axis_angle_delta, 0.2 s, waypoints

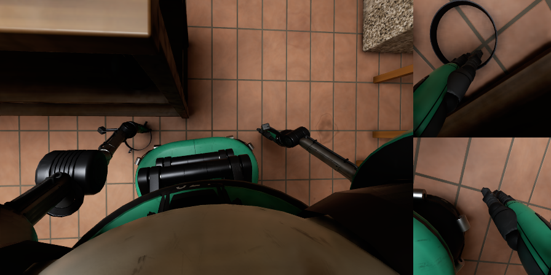R 156 -308 210, -60 34 -72, 63 -36 -69, 30, tips 56 104 74, 27 143 97, 4 153 102, -17 145 98, -39 123 85. L 387 274 84, 79 -10 -61, 60 -7 79, 30, tips 56 -104 74, 27 -144 97, 4 -153 102, -17 -145 97, -40 -122 85. Base. Head -8 62. Camera 249 -9 962, -2 -7 -100, -12 -99 7

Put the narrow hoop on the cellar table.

right position: 0.0 0.0 0.0; gripper: 2.9; thumb: 0.0 0.0 0.0; index: 0.0 0.0 0.0; middle: 0.1 0.0 0.0; ring: 0.0 0.0 0.0; little: 0.0 0.0 0.0
left position: 0.0 0.0 0.0; rotation: -0.45 -0.78 0.44 0.2; gripper: 2.9; thumb: 0.0 0.0 0.0; index: 0.0 0.0 0.0; middle: 0.0 0.0 0.0; ring: 0.0 0.1 0.2
base: -0.2 -1.3 0.0
